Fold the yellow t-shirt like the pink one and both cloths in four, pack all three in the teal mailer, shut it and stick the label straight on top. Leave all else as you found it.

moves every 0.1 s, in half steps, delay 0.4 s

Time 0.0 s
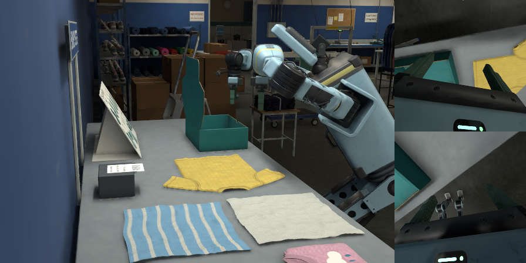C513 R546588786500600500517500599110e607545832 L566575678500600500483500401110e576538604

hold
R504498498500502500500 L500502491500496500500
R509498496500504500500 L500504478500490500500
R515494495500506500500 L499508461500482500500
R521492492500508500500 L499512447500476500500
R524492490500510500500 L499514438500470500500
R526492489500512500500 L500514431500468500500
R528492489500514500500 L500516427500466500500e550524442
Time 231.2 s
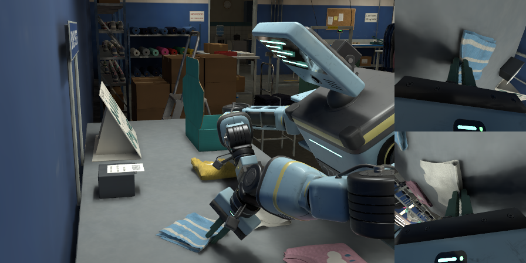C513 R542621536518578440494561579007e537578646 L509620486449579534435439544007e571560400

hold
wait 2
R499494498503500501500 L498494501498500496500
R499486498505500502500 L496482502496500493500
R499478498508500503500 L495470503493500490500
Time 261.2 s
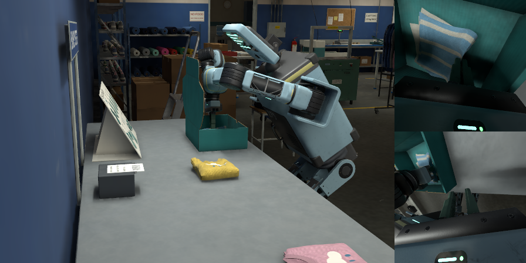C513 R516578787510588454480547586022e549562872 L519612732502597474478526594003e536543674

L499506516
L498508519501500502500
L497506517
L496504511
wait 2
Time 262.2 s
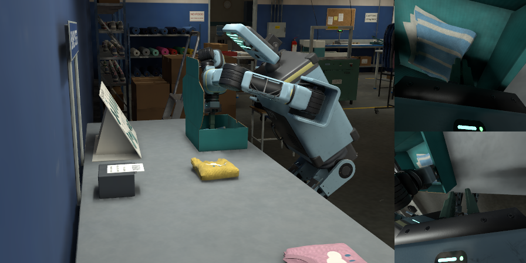C513 R516578787510588454480547586022e549562872 L518613736502597475478525594003e536544677

L501500497
hold
L500500500
hold
L500500500500500500521
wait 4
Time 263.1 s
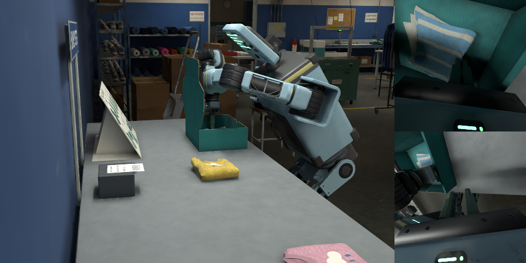C513 R516578787510588454480547586022e549562872 L518613736502597475478525594003e536544677

hold
L499498503502500499500
L497486512507500501500
L494472521512500503500
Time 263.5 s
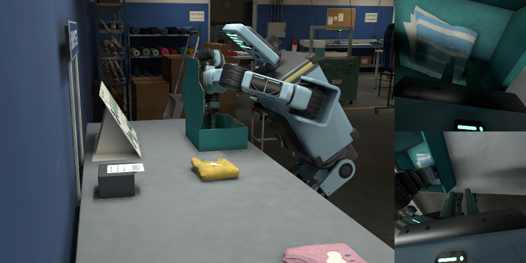C513 R516578787510588454480547586022e549562872 L518613736502597475478525594024e536544677

L495456518515500504500
L498442510517500503500
L503426501517500503500
L506418490517500503500
L513424476515500504500
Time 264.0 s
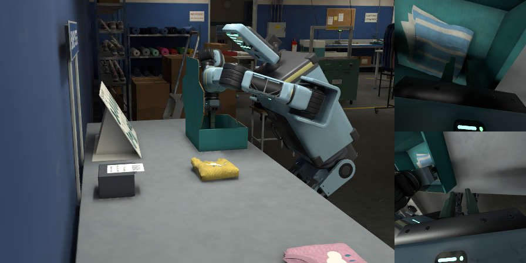C513 R516578787510588454480547586022e549562872 L518610738501598480478520595024e536543676

L518434460514500502500e525466432
L521448443512500501500
L524460430509502500500
L525470423507502501500
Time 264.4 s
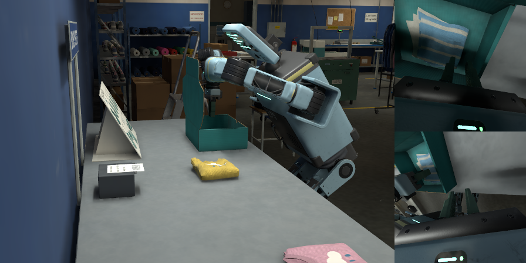C513 R516578787510588454480547586022e549562872 L518595739498600492477507597024e539537669

L526476421507500501500
L526482421507500501500
L524486421507500501500
L523490420506500499500
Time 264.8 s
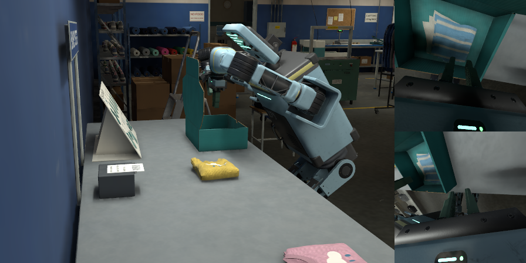C513 R516578787510588454480547586022e549562872 L523583727496600502478498597024e544532652

L522494418506500499500
L522498418507500501500
L522500418508500503500
L522502418510500502500e573530426
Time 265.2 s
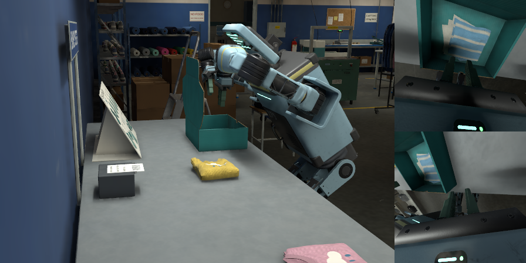C513 R516578787510588454480547586022e549562872 L528579710494600507478492597024e553533633

L522502418509500500500e577530434
L522502418507500501500e579534439
L520504419507500501500e580538445
L519504417510502502500e583536455
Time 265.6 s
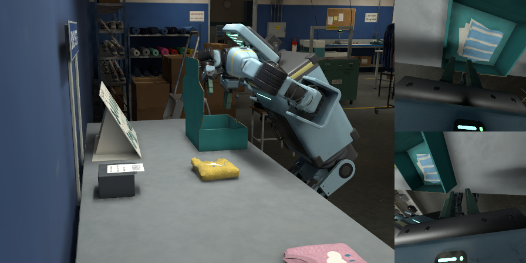C513 R516578787510588454480547586022e549562872 L533578692493599513478486597024e566539615

L519504417510502502500
L521506416507500501500
L519506417507500501500
L518506418510500502500
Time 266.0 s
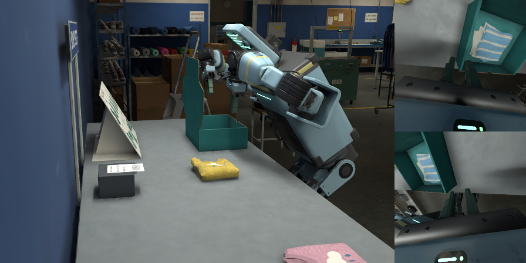C513 R516578787510588454480547586022e549562872 L538579674492598520478479595024e583547602

L518508418510500502500
L512508416509500500500
L506510417509500500500
L497514417509500500500
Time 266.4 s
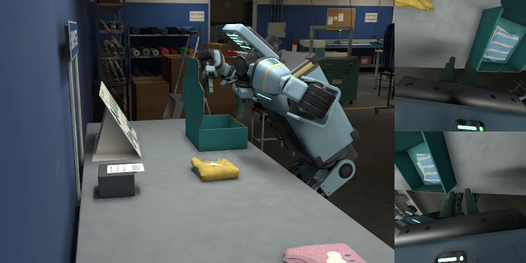C513 R516578787510588454480547586022e549562872 L542580656491596527480472594024e601555594

L491514418509500500500
L486516418509500500500
L483518419509500500500
L478520419509500500500
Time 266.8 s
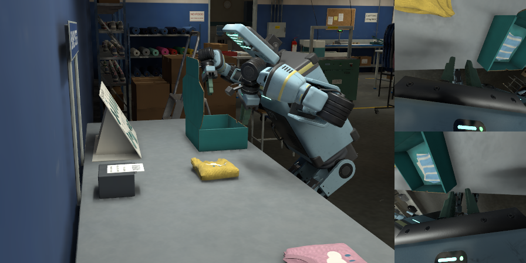C513 R516578787510588454480547586022e549562872 L545582637490593534480465591024e615561592

L477522420509500500500
L475524421509498500500
Re502500499 L474524424508498503500e476494501
L473528426508500503500
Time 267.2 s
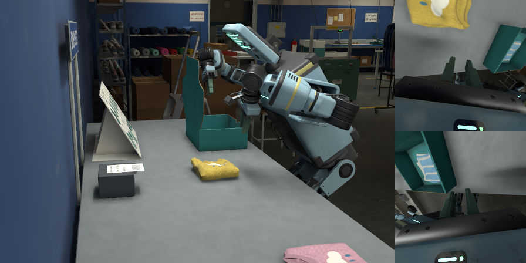C513 R516578787510588454480547586022e549562872 L542585619490591541480458588024e619564592

L471532427508500503500
L470540430507500501500
L468544435507500501500
L468542444505500502500
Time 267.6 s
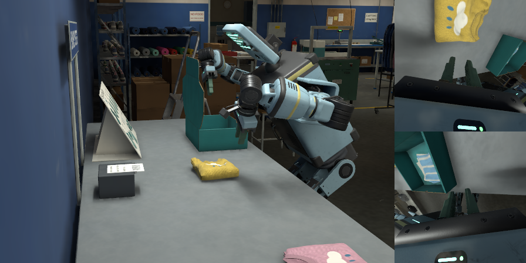C513 R516578787510588454480547586022e549562872 L537590602489587548480451585024e615564592

L470540452505500502500
L475534463505500502500
L481524474
L488512486
